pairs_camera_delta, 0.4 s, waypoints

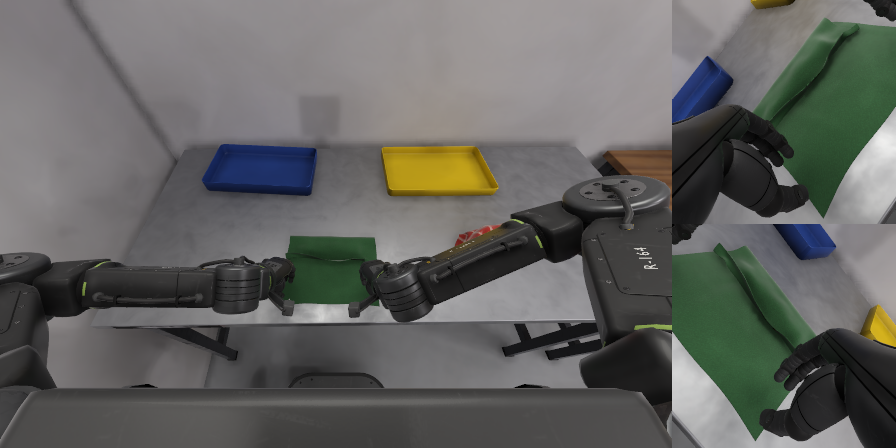R 76 151 572, 2 66 75, -21 -73 65, 28, tips 12 19 104, 18 59 105, 3 60 105, -11 60 102, -23 62 92. L -119 146 576, -3 66 76, -28 72 -63, 28, tips 13 -19 104, 18 -59 105, 3 -60 105, -11 -60 102, -23 -62 91. Base. Head 0 54. Camera 1479, 0 -58 -81

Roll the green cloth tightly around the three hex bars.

R: position x=+2 y=+28 z=+47 rotation rx=+5.4 ry=-1.2 rz=+0.9 grip=-1 thumb thumb_x=+0 thumb_y=+0 thumb_z=+0 middle middle_x=+0 middle_y=+0 middle_z=+0 ring ring_x=+0 ring_y=+0 ring_z=+0 little little_x=+0 little_y=+0 little_z=+0 | L: position x=+6 y=+30 z=+44 rotation rx=+5.2 ry=+1.2 rz=-1.2 grip=+1 thumb thumb_x=+0 thumb_y=+0 thumb_z=+0 middle middle_x=+0 middle_y=+0 middle_z=+0 little little_x=+0 little_y=+0 little_z=+0 | base forward=+0 left=+0 turn_left=+0.0
